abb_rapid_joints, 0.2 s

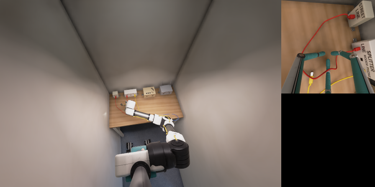R joints 35 14 -70 91 22 -73 109, 574 80 35, 36 19 -91, 73 -67 14, 24, tips 0 -18 200, 16 9 199, -16 9 199. Torso joints 536. Base. Camera 41 -14 1225, 50 -7 -86, -14 -99 0
MoveAbsJ [35.0,14.1,-69.9,91.1,21.9,-72.5,109.4], vmax, fine, tool0;
g_MoveTo 23.5;
Set_thumb [0.0,-18.3,199.6];
Set_index [15.8,8.9,199.3];
Set_middle [-15.7,8.9,199.4];
Set_torso [536.4];
Set_base [0.0,0.0,0.0];

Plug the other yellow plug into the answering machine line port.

MoveAbsJ [36.9,16.2,-63.2,93.8,36.9,-78.7,106.4], vmax, fine, tool0;
g_MoveTo 23.4;
Set_thumb [0.0,-18.2,199.6];
Set_middle [-15.8,8.8,199.5];
Set_base [0.1,-0.1,0.0];
